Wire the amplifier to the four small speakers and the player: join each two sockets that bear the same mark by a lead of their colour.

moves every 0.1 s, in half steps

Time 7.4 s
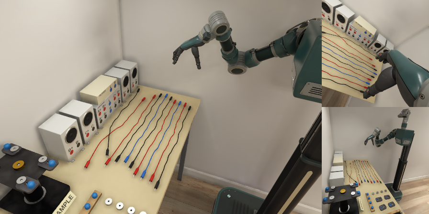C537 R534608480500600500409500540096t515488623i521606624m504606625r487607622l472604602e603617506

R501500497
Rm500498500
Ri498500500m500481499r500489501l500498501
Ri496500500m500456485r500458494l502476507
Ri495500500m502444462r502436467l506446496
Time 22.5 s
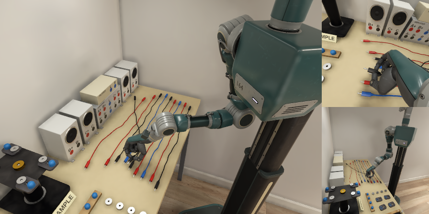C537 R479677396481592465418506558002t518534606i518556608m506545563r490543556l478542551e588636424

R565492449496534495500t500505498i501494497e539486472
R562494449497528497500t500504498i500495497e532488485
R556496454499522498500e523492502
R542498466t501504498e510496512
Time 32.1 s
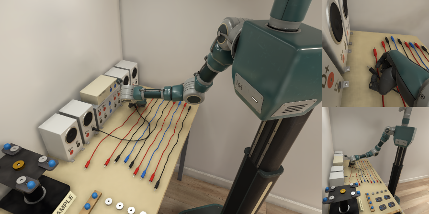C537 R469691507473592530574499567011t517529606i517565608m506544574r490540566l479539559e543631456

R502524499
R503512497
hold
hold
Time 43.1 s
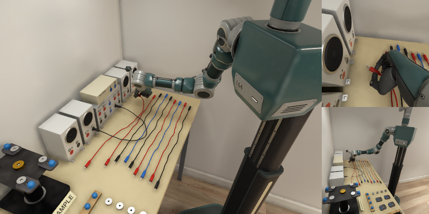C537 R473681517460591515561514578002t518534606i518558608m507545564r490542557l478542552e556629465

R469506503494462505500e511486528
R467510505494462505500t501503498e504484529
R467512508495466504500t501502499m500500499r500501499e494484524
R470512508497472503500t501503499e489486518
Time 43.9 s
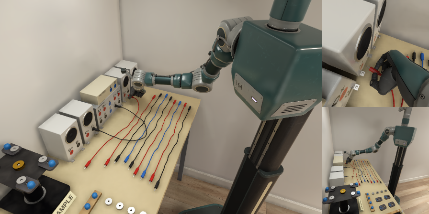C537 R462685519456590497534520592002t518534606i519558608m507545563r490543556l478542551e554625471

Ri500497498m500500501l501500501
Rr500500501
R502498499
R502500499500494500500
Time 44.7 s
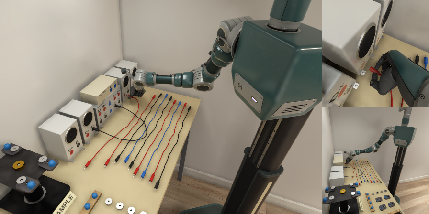C537 R462685519457590493525519595002t518534606i518558608m507545564r490543557l479542552e556624473

R494498500500496503500
R493498501
R491498502500500500500
R493498501
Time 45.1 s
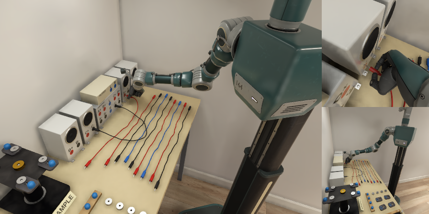C537 R459685519456589492524520595002t518534606i518558608m507545564r490543557l479542552e554624473

R496498501
R498498501t501504498i501495498
R500496500
hold
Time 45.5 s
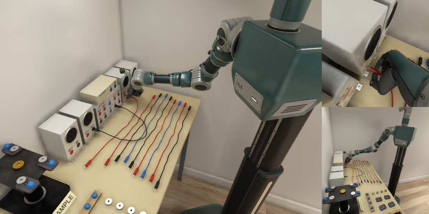C537 R459685520456590492524520595002t518534606i519557608m507545564r490543557l479542552e553623473

hold
hold
R502498499500504500500
R502498499499510498500
R500498500500514497500
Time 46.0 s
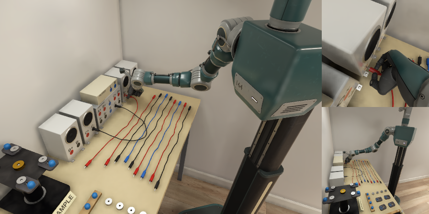C537 R459685520456590493527520594002t518534606i519557608m507545564r490543557l479542552e552624472

R500498500500514497500
R502498499500514497500
R500498500499512498500t501503499
Rt501504499i501495498r500500499
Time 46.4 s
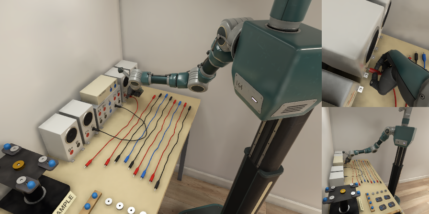C537 R459685520457590497536520591002t517534606i519557608m507545564r490543557l479542552e549624471

hold
R502498499t501505498m500500499l500500499
Rt501506498i501494497
Rt502509496i502491495
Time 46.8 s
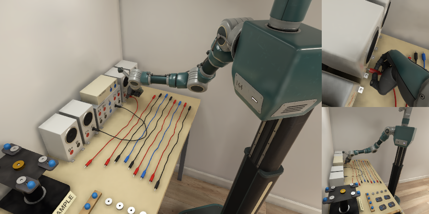C537 R459685520457590498537520591002t517534606i519557608m507545563r490543556l478542551e549624471

R497498500t503517490i503484489m500500501r500500501l500500501
R492498499t503519489i503482488
R487496501t504522487i504480485r499500500
R484494500500500500500t505524484i505478482m500500499l500500499
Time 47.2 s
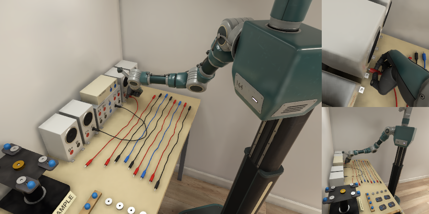C537 R458685520458590497537520591000t517535606i519557608m507545564r490543557l478542552e547624470

R481494503t506526482i506476480
R481496503t506527480i507475478
R480494504
R476492505t506526481
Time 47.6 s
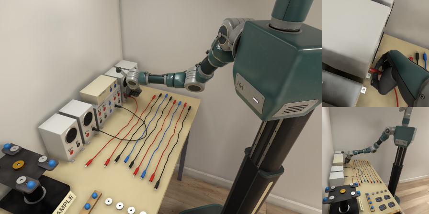C537 R457686521458591497538520590000t516536605i518557608m507545563r489543556l478542551e545624470

hold
hold
hold
R496496501t503514492i503485491
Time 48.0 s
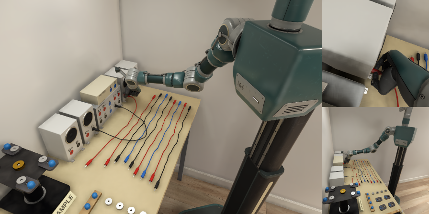C537 R456685521458591497538520590000t516536605i518557608m507545563r489543556l478542551e544623470

R506498500t500500499i500499500
R507498499t500499500i500501500
R506498498t500499500i500502500
R509492498t500498500i500501500
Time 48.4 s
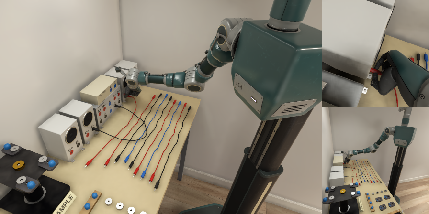C537 R456685521458590497537520591002t516535606i518559608m507545563r489543556l478542551e545624470

R515482495t500497500i500502499e515496511
R531472481500496500500t500493501i499506500m500499504r500500502l501499503e540500513
R547468459500490500500t501496501i499505500m500498507r501497504e566504509
R556468427503478500500m500499509r501498506l501498506e588508503
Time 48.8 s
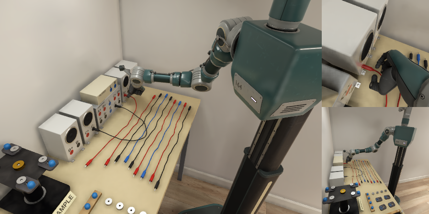C537 R463680516458591496533520592010t516529606i518564608m507543568r490541559l478540553e554624472

R552468402506464500500r500499503e594504501
R539474389506454500500m499501505r500500502l500500503e584498502
R525484388506450500500r500500502l500500502e565492505
R511492390506446500500e548488509
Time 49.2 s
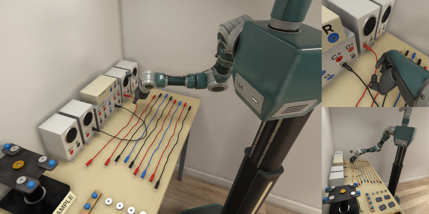C537 R470675493461591487502515599010t517529606i517565608m506543574r490541563l478540558e571624472

R503496394507444502500m500500501r500500502l501499502e533486511
R497498396507444502500r500500502e523484514
R494500399507444502500r500500502e512484516
R490502400507444505500e503486519
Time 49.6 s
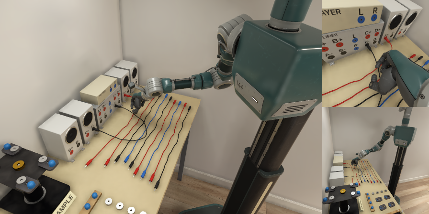C537 R469675472467592478463509593010t517529606i517565608m506543574r490541565l479539559e576621474

R489506401507444505500e496486520
R489506399505444506500e487488519
R487508397505444506500e480488517
R488512394505446506500e472494514
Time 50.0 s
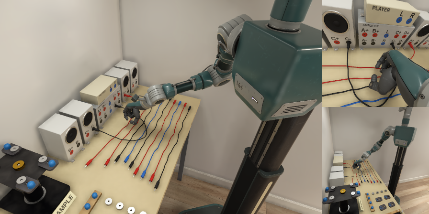C537 R467677451474592470430503571010t517529606i517565608m506543574r490541565l479539559e574619478

R486514393504446507500
R487520387502448506500
R488526386502452506500
R491534392501462504500
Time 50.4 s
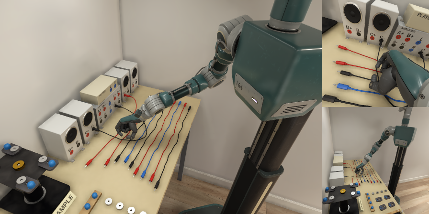C537 R464682428482592465410498543010t517529606i517565608m506543574r490541565l479539559e567621477

R495540406501474504500
R498536433500486503500
R502526459e492516475
R503514485e495506491
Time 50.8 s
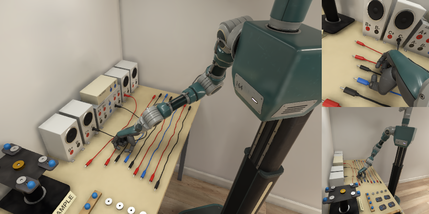C537 R463689416484592464406497534010t517529606i517565608m506543574r490541565l479539559e563627469

R502504496e499500498
Re500498500
hold
R502500499
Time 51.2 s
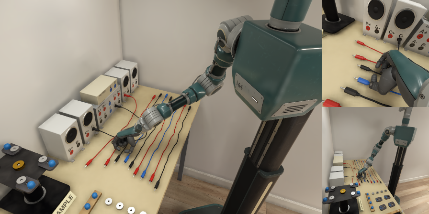C537 R463689416484592464406497535010t517529606i517565608m506543574r490541565l479539559e563627469

R494508500
R487518501500500497500
R490524501
R496524498
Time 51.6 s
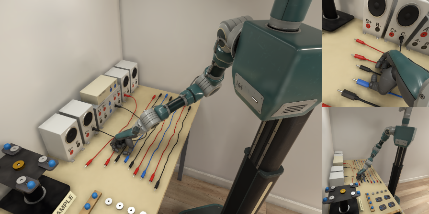C537 R461693416485592463406499535010t517529606i517565608m506543574r490541565l479539559e560627468

R499516487
R495506476
R492502467
R491502468t501500500
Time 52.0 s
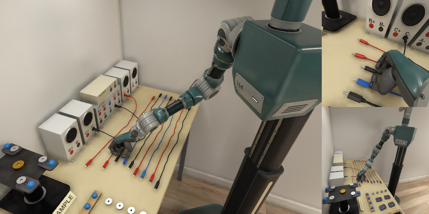C537 R460694412485592463406499535010t517529606i517565608m506543574r490541565l479539559e559629464

R496502480
hold
hold
hold
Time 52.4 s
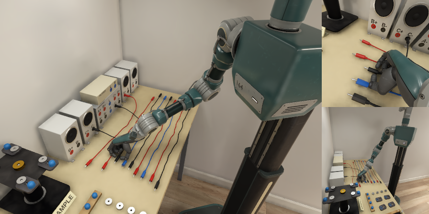C537 R459694410485592463406499535010t518529606i517565608m506543574r490541565l479539559e558630462

hold
Rt499500500
hold
R503502497t499505500i500495500
R502504496i501495500
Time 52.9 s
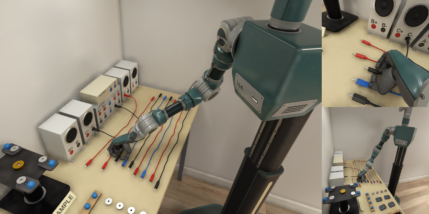C537 R459694410485592463406499535009t518530606i517564608m506543574r490541565l479539559e558630462

Ri501494500
Ri501494500
R502502499i500494500
Rt500502500i500497500
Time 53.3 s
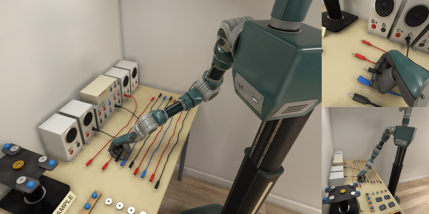C537 R459694410485592463406499535003t517533607i518558609m506543574r490541565l479539559e558630462

R502498499t501502499i501496498
R503488500t501506497i502492496m500500497r500500498l500501498
R503474503500504500500t501510495i502489494r500500497l501500497
R502458509499514498500m500500497l501500497e508498506
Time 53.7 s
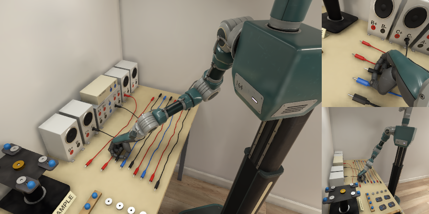C537 R459692410485592463406499535001t518534606i519556608m506543572r490541564l479539558e559630463

R503450516500526497500m500500497r500500497l501500497e513502497
R504450526499534496500m500500497r500500497
R503458534498538494500m500500497l500500498
R503468540496538495500i502490494m500500497r500500497l500500498
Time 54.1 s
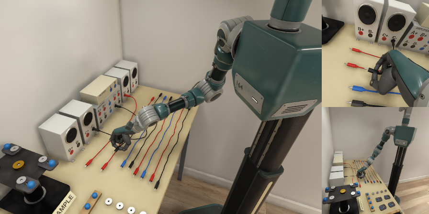C537 R459682416480592466416502555000t518534606i519556608m506543569r491540560l479539555e562631461

R501478541496538495500
R503486543496540495500m500500497r499501497l500501498
R501490541496540495500
R501494541496540495500m500500497e503510476
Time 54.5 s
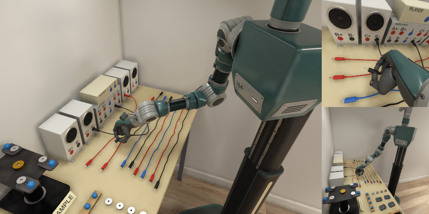C537 R459679425474591469435507575000t518534606i519556608m506543565r490541557l479540552e565634455

R501496541496538495500m500501498r500501499l500501499e499510477
R501500541496538498500e499510474
R500500540496540498500e496510471
R499502538496540498500m500501499r500501499l500501499
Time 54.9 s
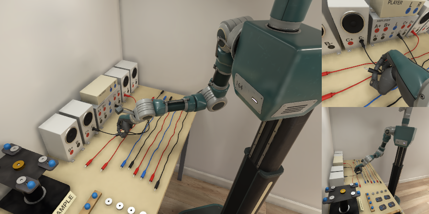C537 R459679434468591474458511590001t518534606i519556608m506544563r490542557l478541551e565636450

R495502536495538497500
R493504538495538497500
R490504538494540500500
R487506537494540500500
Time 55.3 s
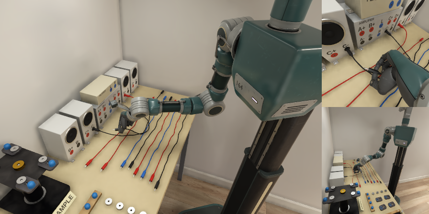C537 R457679442463590480485516598001t518534606i519556608m506545562r490542556l478542551e561637443

R485508537494538500500e463502485
R479510537494538500500e455498497
R472512538496540501500e447494503
R465514536496540501500
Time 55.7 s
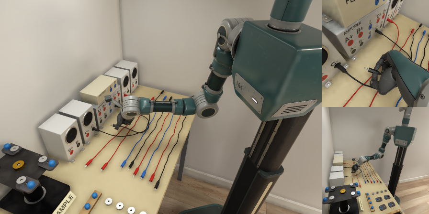C537 R452682450458590487512520597001t518534606i519556608m506545562r490542556l478542551e553637441

R461516534496536501500
R460516527496530501500
R463516521497520500500
R471512515498510501500
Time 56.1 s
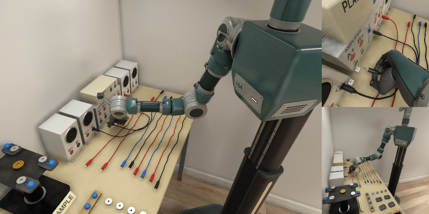C537 R444686457455589493533523592001t518534606i519556608m506545562r490542556l478542551e541636437

R479508510
R493502504
hold
hold
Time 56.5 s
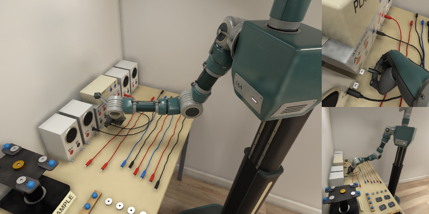C537 R441687458455589494534524591001t518534606i519556608m506545562r490542556l478542551e538635437

hold
R497498503500504497500
R491498505500508497500
R487498506500506497500
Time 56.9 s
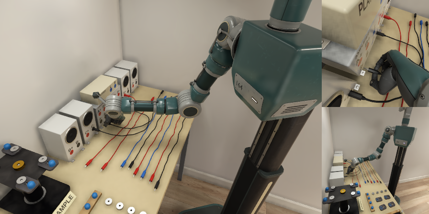C537 R440687459456590495537523590001t518534606i519556608m506545562r490542556l478542551e536634437

R490500504
R494498502
R496496501
hold
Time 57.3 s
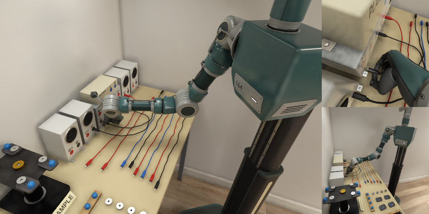C537 R438687460456590495537523590001t517534606i519556608m506545562r490542556l478542551e533634437

hold
hold
R496498501t502517490i503484489m500500502r500500501l501500501
R490498504t504525482i506476481
R487496503t505528479i507474477m500500501
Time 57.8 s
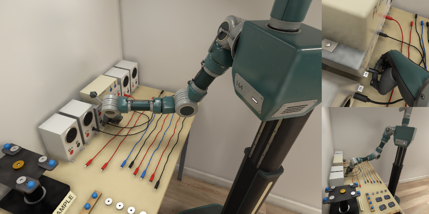C537 R437687460457590495537523590001t517535606i519556608m506545564r490542557l479542551e532633437

R484494503t505529479i506473477r500501500
R483494504i507473477m500500499r500501499
R481494506t505528479l500500499
R478494506i507472476
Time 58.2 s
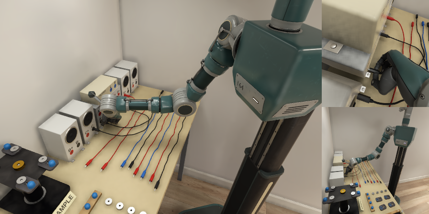C537 R435687461457590495538523590000t515536606i518557608m506545563r490543556l478542551e530632436

R476492505
R477492507
hold
hold
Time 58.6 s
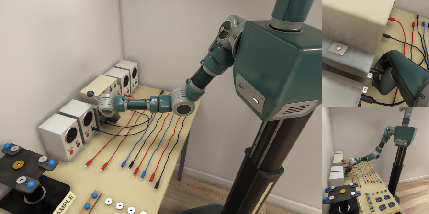C537 R434687461457590495538523590000t514537605i518557608m506545563r490543556l478542551e528631436

hold
R497496500t506521486i505477484
R507498499t502508496i502491496
R509498498t500499500i500501500
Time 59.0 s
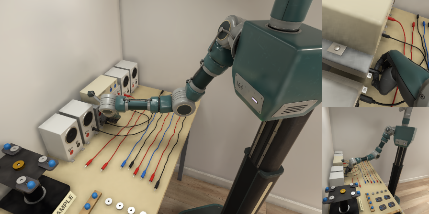C537 R434687461456590495537523590000t514536606i519557609m506545563r490543556l478542551e529632436

R509498498
R511492498t499499500i499502500
R518482500t499498499i499502499
R538472501500502500500t500494499i499506499m500499502r500499501l500499501e533510514
